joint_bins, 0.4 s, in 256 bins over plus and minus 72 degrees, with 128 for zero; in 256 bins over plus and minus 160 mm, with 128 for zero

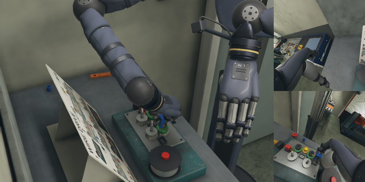R joints 55 59 -86 105 104 -78 -88, 314 -246 1022, -17 -14 -98, -65 76 0, 9, tips 15 35 124, 24 60 125, 6 59 125, -10 43 56, -22 42 51. L joints 94 7 -94 101 -124 89 -84, 504 -78 1238, 0 0 -100, -100 0 0, 96, tips 15 12 123, 21 -106 124, 4 -106 125, -13 -107 122, -28 -104 102. Torso joints 932. Camera 1074 -126 1739, -76 -20 -62, -26 97 0

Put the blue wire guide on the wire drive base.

125 122 127 120 126 130 126 0 127 127 129 128 126 128 128 127 128 128 128 128 128 128 128 128 128 128 128 128 128 128 255 128 128 128 128 128 128 128 128 128 128 128 128 128 128 128 128
